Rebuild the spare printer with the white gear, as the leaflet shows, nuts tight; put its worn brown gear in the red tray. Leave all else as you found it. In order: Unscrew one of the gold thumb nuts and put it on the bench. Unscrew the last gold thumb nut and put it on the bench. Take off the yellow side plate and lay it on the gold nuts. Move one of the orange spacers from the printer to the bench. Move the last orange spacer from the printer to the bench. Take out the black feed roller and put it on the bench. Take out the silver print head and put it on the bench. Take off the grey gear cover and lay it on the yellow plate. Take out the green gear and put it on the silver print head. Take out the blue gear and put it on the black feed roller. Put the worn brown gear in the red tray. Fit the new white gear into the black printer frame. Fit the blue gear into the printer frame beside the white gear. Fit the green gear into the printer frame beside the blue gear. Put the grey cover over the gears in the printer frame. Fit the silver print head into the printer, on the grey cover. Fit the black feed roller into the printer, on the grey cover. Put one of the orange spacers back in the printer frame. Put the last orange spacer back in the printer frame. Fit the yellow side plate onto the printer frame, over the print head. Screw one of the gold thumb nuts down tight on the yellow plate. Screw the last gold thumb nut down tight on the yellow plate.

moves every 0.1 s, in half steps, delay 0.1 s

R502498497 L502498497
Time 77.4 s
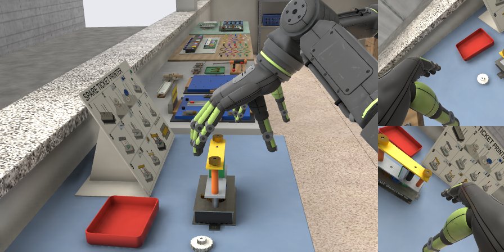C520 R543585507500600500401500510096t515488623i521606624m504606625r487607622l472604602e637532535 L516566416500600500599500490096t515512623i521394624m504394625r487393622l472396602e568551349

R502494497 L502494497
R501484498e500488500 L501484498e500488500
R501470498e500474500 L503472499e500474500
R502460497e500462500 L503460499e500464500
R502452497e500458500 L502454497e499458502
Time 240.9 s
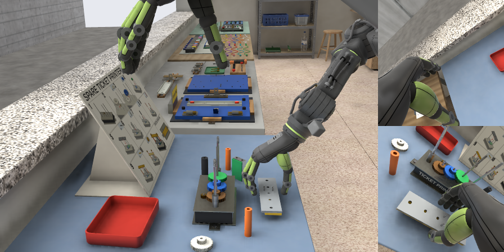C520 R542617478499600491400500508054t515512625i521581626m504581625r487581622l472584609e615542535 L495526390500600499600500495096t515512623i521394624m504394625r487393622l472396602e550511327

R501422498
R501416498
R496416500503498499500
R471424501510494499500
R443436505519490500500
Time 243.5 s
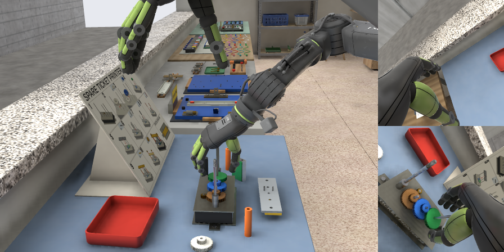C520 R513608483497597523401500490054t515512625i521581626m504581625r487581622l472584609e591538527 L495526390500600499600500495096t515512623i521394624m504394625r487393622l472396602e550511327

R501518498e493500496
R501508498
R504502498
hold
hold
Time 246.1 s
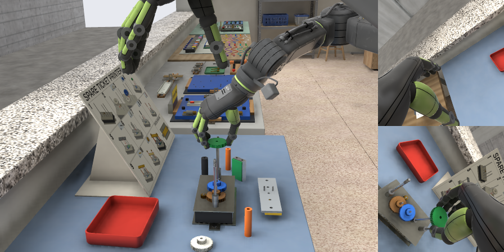C520 R513587484497597523401499490036t515521624i521572625m504572625r487565622l472567609e595530528 L495526390500600499600500495096t515512623i521394624m504394625r487393622l472396602e550511327

R525472536500498500500
R541502563500496500500
R549522577499496502500
R549532577499494502500
R545540568
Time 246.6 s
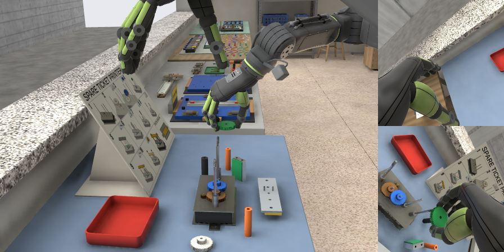C520 R521584496496597522401499487036t515521624i521572625m504572625r487565622l472567609e609534534 L495526390500600500600500495096t515512623i521394624m504394625r487393622l472396602e550511327

R538544554502498501500
R522548532503498499500
R511550513t500514498
R505550503500500500500
R503548499
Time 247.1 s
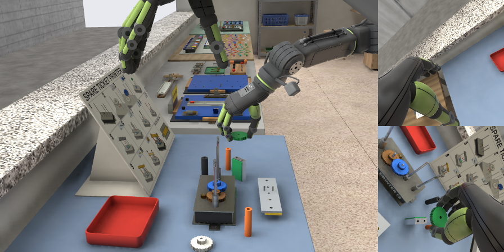C520 R528597509495597523401499484036t515521624i521572625m504572625r487565622l472567609e622540536 L495526390500600500600500495096t515512623i521394624m504394625r487393622l472396602e550511327

R501542498
R503534499
R504518498
hold
hold
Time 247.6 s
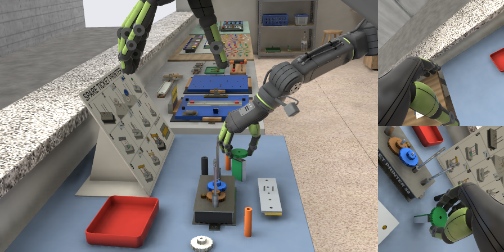C520 R529608509495597523401499485036t515521625i521572625m504572625r487565622l472567609e621541536 L495526390500600499600500495096t515512623i521394624m504394625r487393622l472396602e550511327

R501496498
R501498498
R501508498
R503516499
R503512499
hold
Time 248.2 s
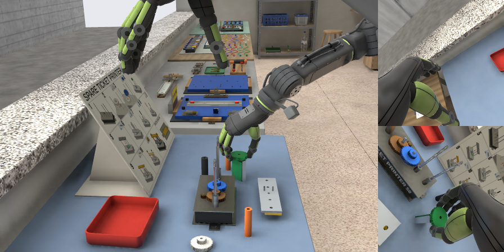C520 R529611509495597523401499485036t515521625i521572625m504572625r487565622l472567609e620541536 L495526390500600499600500495096t515512623i521394624m504394625r487393622l472396602e550511327

hold
hold
hold
Rt500507499i500495500m500497500
Rt499500500i500499500m500499500
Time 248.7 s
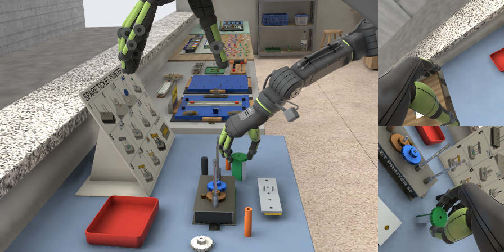C520 R529611509495597523401499485036t515521625i521572625m504572625r487565622l472567609e620541536 L495526390500600499600500495096t515512623i521394624m504394625r487393622l472396602e550511327

Rt500498500i500502500m500502500r500502500l500502500
Rt500496500i500504500m500504500r500505500l500505500
Rt501491500i500510500m500510500r500515500l500514500
Rt501492500l501512500
Rt500496500i500505500m500504500r500510500l501510499
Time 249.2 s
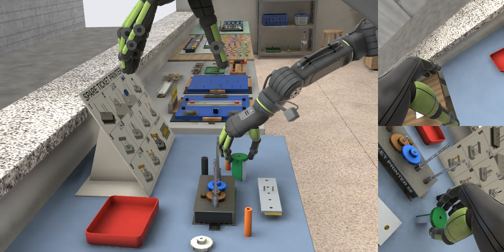C520 R529611509495597523401499485045t515516625i521576626m504577626r487571622l472573610e620541536 L495526390500600499600500495096t515512623i521394624m504394625r487393622l472396602e550511327

Rr500504500
R501486498i500499500l500502500
R501464498
R502438497
R504420498
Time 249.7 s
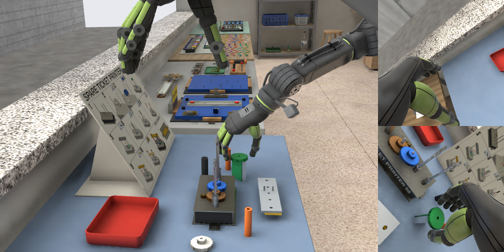C520 R528608509495597523401499485054t515512625i521581626m504581626r487581622l473583609e621541536 L495526390500600499600500495096t515512623i521394624m504394625r487393622l472396602e550511327

R499412494
R495412485500502500500
R484428462501508498500
R467458431503514499500e418466488
R455482409503520499500e390454477
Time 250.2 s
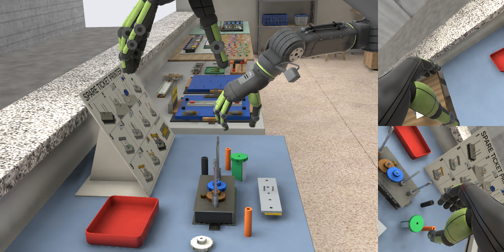C520 R527586505496597523401499487054t515512625i521581626m504581626r487581622l473583609e620539535 L495526391500600499600500495096t515512623i521394624m504394625r487393622l472396602e550511327

R450492401504522500500
R454500404504522500500
R459508409503520499500
R472524431502514501500
R485540460500508500500
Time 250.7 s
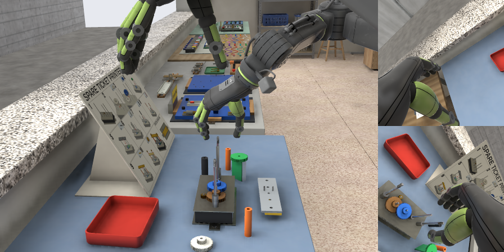C520 R514585481502597526400500507054t515512625i521581626m504581626r487581622l473583609e588529525 L495526390500600500600500495096t515512623i521394624m504394625r487393622l472396602e550512327

R495550485500504500500
R500552496
R503552499
R503550499e492516498
R503548499
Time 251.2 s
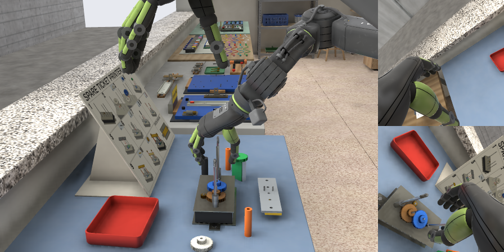C520 R512600476503596526401500511054t515512625i521581626m504581626r487581622l473583609e580534520 L495526391500600499600500495096t515512623i521394624m504394625r487393622l472396602e550511327

R502544497
R502532497
hold
hold
R503496499
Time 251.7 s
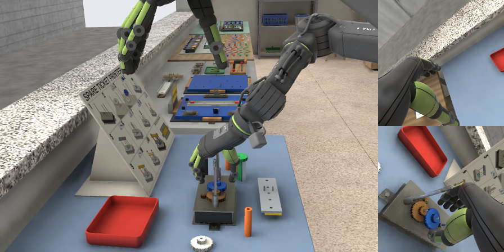C520 R512609475502596526401500510054t515512625i521581626m504581626r487581622l473583609e578537520 L495526390500600499600500495096t515512623i521394624m504394625r487393622l472396602e550511327

hold
hold
R501510498
R501524498
R501524498
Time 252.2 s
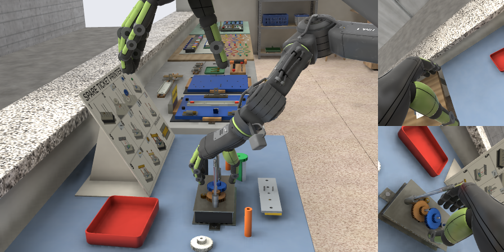C520 R512611475502596526401500511054t515512625i521581626m504581626r487581622l473583609e578538519 L495526390500600499600500495096t515512623i521394624m504394625r487393622l472396602e550511327

R503518499
R503508499
hold
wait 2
Rt500505500i500495500m500494500r500495500l500496500
hold
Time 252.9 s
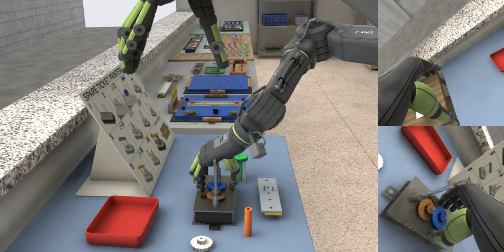C520 R512614476502596526401499511054t515512625i521581626m504581626r487581622l473583609e578540519 L495526390500600499600500495096t515512623i521394624m504394625r487393622l472396602e550511327

Ri500495500m500494500r500495500l500496500
Rt500504500i500494500m500494500r500495500l500496500
Rt500505500i500494500m500494500r500495500l500496500
Ri500494500m500494500r500495500l500496500
Rt500500499i500494500m500499500r500495500l500496500
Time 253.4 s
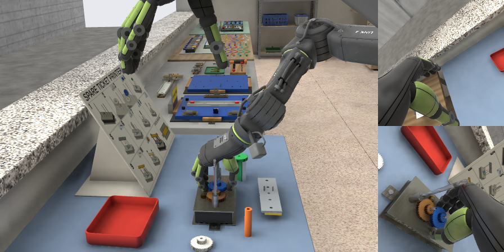C520 R512614476502596526401499511039t515518625i521572626m504572626r487573622l472577609e578540519 L495526390500600499600500495096t515512623i521394624m504394625r487393622l472396602e550511327

R502498497t500505499i500497499m500498499r500493500l500492500
Rt501512497i500495498m500497498
Rt501514497i499494498m500496498
R504494498t501511498i499495499
R501476498i499494499l500499500
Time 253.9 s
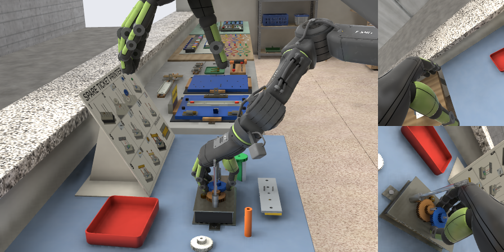C520 R512614475502596526401499511036t515520624i521571625m503571625r487565622l472568609e578540519 L495526390500600499600500495096t515512623i521394624m504394625r487393622l472396602e550511327

R501456498i500493499m501495499e505478503
R501442498t500509499e507470504
R503438499e510472506
R501434498e510474506
R501436498e506474501
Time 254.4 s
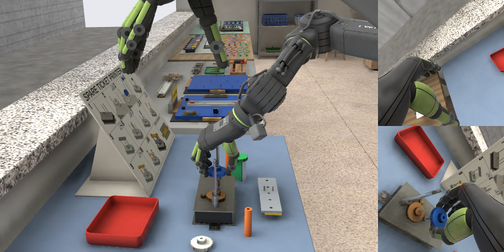C520 R512602476502596526401499510036t515520624i521570626m504571625r487565622l472567609e580533521 L495526390500600499600500495096t515512623i521394624m504394625r487393622l472396602e550511327

R500434500
R499438509
R495450539
R489466571
R486480592
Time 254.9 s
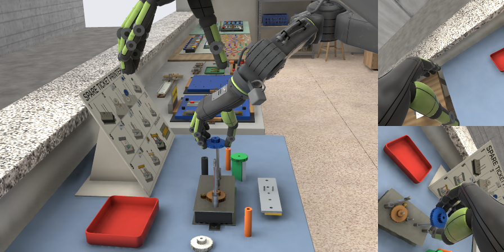C520 R511587479502596526401500510036t515520624i521570626m504571625r487565622l472567609e584529523 L495526390500600500600500495096t515512623i521394624m504394625r487393622l472396602e550511327

R485492601t501512498e551510529
R485500601501500503500t501513498e543508522
R486506592t502514497i500493498
R491522565t502515497
R496540537i499492498m500495498
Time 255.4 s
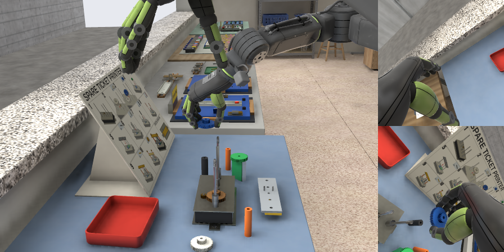C520 R506587508501597526401499511035t515520624i521570625m504571625r487565622l472567609e598532530 L495526391500600499600500495096t515512623i521394624m504394625r487393622l472396602e550511327

R501550514
R502550501t500509499i499494499m500496499
R501548498
R501548498
R504544498
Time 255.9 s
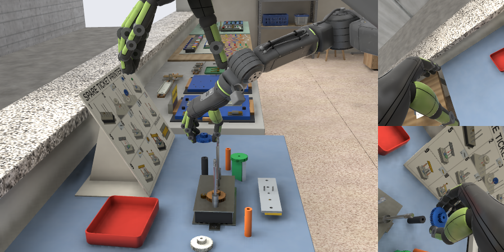C520 R506599511502596526401499511036t515520624i521571625m504571625r487565622l472567609e597536530 L495526390500600499600500495096t515512623i521394624m504394625r487393622l472396602e550511327

R504538498
R502522497
hold
hold
hold
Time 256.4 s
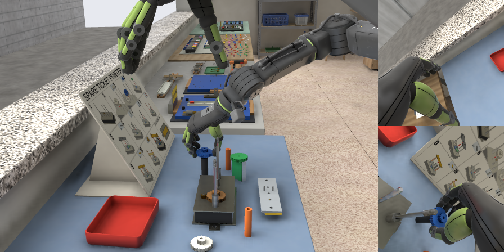C520 R506608511501596526401498510036t515520625i521570625m504571625r487565622l472567609e595539529 L495526390500600499600500495096t515512623i521394624m504394625r487393622l472396602e550511327

hold
R501506498e493494496
R501516498499500497500
R501510498
R501502498
hold
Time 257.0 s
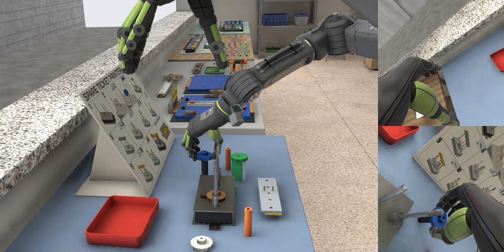C520 R505611511503597526401500511036t515520625i521570625m504571625r487565622l472567609e594538529 L495526390500600499600500495096t515512623i521394624m504394625r487393622l472396602e550511327

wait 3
Rt500505499i500497499m500498499
Rt500499500i500499500m500499500
Rt500498500i500502500m500502500r500502500l500502500
Rt500496500i500505500m500505500r500505500l500505500
Rt500492500i500511500m500510500r500515500l500515500
Rt500494500i500509500l501513500
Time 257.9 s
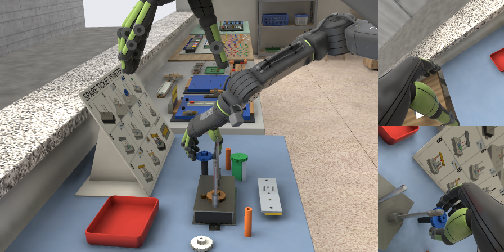C520 R506611511503597526401500510043t515517625i521574625m504574625r487568622l472570610e594538529 L495526390500600499600500495096t515512623i521394624m504394625r487393622l472396602e550511327

Rt500497500i500505500m500505500r500511500l500510499
hold
Rl500502500
Rt500501500
R502488497
R502470497
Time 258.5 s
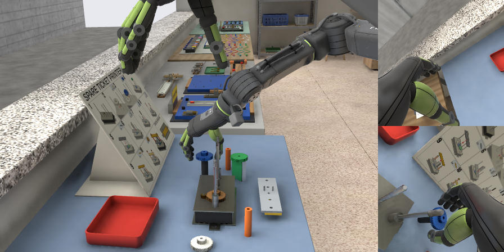C520 R506611511503597526401500510054t515512625i521581625m504581625r487582622l472584609e594538529 L495526390500600499600500495096t515512623i521394624m504394625r487393622l472396602e550511327

R503458499
R503456499
R501466498
hold
hold
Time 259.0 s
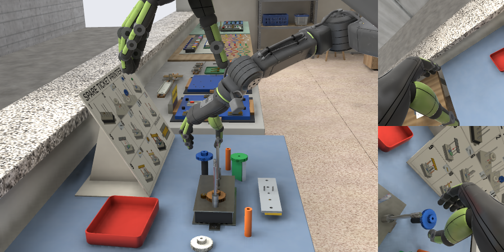C520 R506602511502597526401500510053t515513625i521581625m504581625r487582622l473584609e596536530 L495526390500600499600500495096t515512623i521394624m504394625r487393622l472396602e550511327

hold
Rt500499500i500501500m500499500
R504496498t500494501i499507501m500489495r500494498l500498500
Rt500485501i497516501m501471479r501476488l502482498
Rt500479499i495521499m502465460r502460465l505463484
Rt500481497i495517497m502475457r502466451l506459463
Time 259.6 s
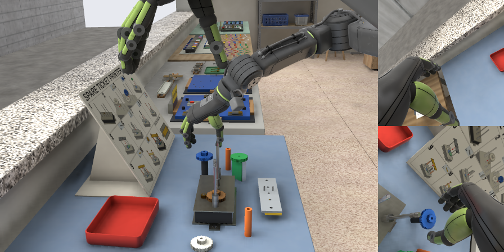C520 R506602511503597526401500510059t515503626i519593627m504560613r488566615l474573609e596536530 L495526390500600499600500495096t515512623i521394624m504394625r487393622l472396602e550511327

Rm501490474r502483461l504475457
Rm501498490r501497481l501492467
Rm500500495
Rr500501496
Rr500501496l501500498
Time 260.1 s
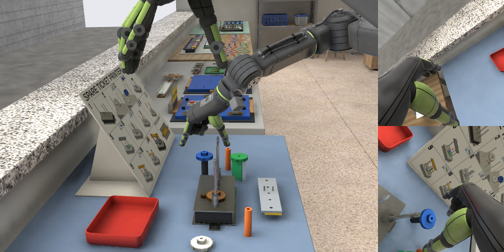C520 R506602511503597526401500510071t515488623i515603624m506543576r490539570l478539561e596536530 L495526390500600499600500495096t515512623i521394624m504394625r487393622l472396602e550511327

hold
hold
hold
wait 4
R501482498t500506502i500497501
R501464498t500516501i500488501
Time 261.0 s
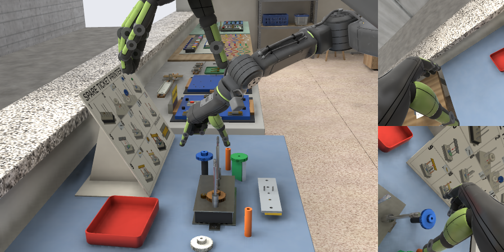C520 R506600511503597526401500510070t515488623i515603625m506543574r490540566l479539560e596536530 L495526390500600499600500495096t515512623i521394624m504394625r487393622l472396602e550511327

R501448494t500517499i500488501
R504440486497496501500t500513496i500489497
R508452460494490501500t500509491i500491489
R511472436492484502500t501511484i501488482
R512492423490478501500t501510486i501490485e497490498
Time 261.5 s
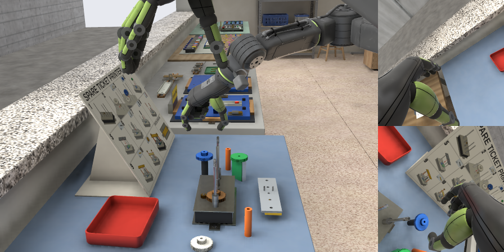C520 R507589504500597522400499503037t516511616i515582616m506543574r490540566l479539560e598534530 L495526390500600499600500495096t515512623i521394624m504394625r487393622l472396602e550511327

R512502418487478502500t501511491i501490492
R511504417487478502500t501510497i501490498
R512506418487478502500t500502499i500498499
R512506418488478500500t500503499i500497499m500500498r500500498l500501498
R512508423488480500500t500501500i500497500m501500500r500500499l500501500
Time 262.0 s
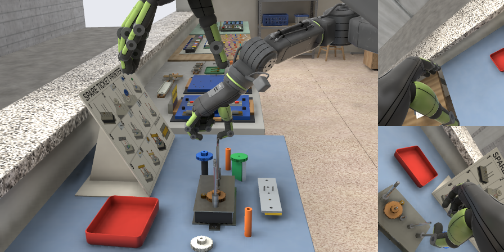C520 R509591481495599511402497482021t516522606i517572607m506543574r490540566l479539559e595533529 L495526390500600499600500495096t515512623i521394624m504394625r487393622l472396602e550511327

R510518434490482501500
R507528450493486500500t500502500i500500501m500500501r500500501l500500501
R506536471496492500500t500503499i500498499m500500499r499500500l500499500e484506492
R505538489t500502500i500499500m499500500r500500501
R502538497t500501499i500497499m500500499r500500499
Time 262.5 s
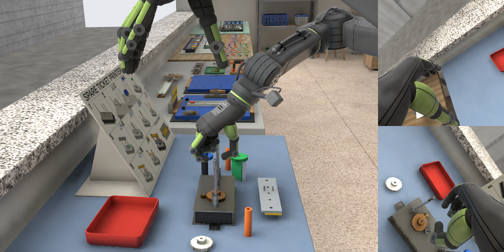C520 R511598470495600505404496472016t517525606i517568607m506543574r490540566l479539560e591535527 L495526390500600499600500495096t515512623i521394624m504394625r487393622l472396602e550511327

R502540497t500499501i500500501m500500501r501500500
R502538497t501500500
R503538499r500500501
R503534499
R501526498
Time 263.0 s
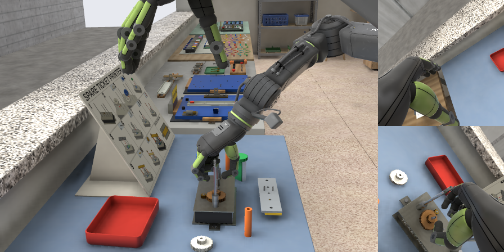C520 R511610470495600505404496472015t517526606i517568608m506543574r490540566l479539559e589540526 L495526390500600499600500495096t515512623i521394624m504394625r487393622l472396602e550511327

R501514498
hold
hold
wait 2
R501510498
R503522499
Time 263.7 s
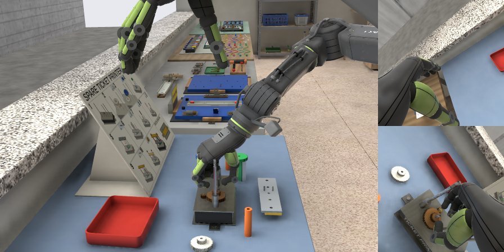C520 R511613470494600505404496472015t518526606i517568608m506543574r490540566l479539559e588541526 L495526390500600499600500495096t515512623i521394624m504394625r487393622l472396602e550511327

R504524498
R502518497
hold
hold
hold
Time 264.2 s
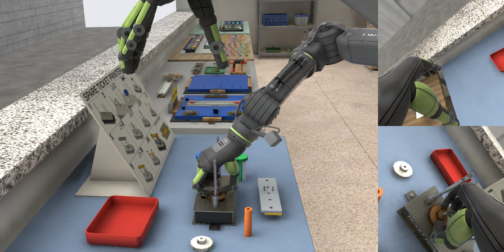C520 R511618470494600505404496472015t518526606i517568608m506543574r490540566l479539559e587543525 L495526390500600499600500495096t515512623i521394624m504394625r487393622l472396602e550511327

hold
Rt500505501i501495500
hold
Rt500504500i501495500
Rt500502500i500495500
Ri500495500
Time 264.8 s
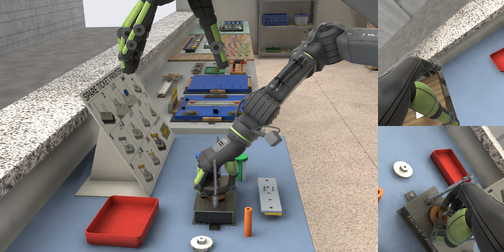C520 R511618470494600505404496472007t518530607i518563608m506543574r490540566l479539559e587543525 L495526390500600499600500495096t515512623i521394624m504394625r487393622l472396602e550511327

Rt500502500i500495500
Rt500499499i500499499
Rt500501498i500497498m500500499r500500499
Rt500504498i501495497m500500497r500500497l501500498
Rt501506498i501494497
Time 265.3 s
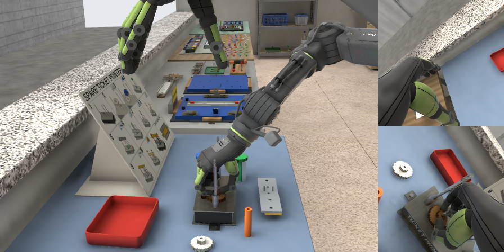C520 R511618470494600505404496472006t517531606i518559608m506543574r490540566l479539559e587543525 L495526390500600499600500495096t515512623i521394624m504394625r487393622l472396602e550511327

R503496499t501505498m500500497r500500497l501501497
R503478499t501506497i501493497m500500497r500500497
R501458498t500506498m500500497r500500497l501500497e501476503
R499446497t500505498m500500497r500500497l500500498
R491444495
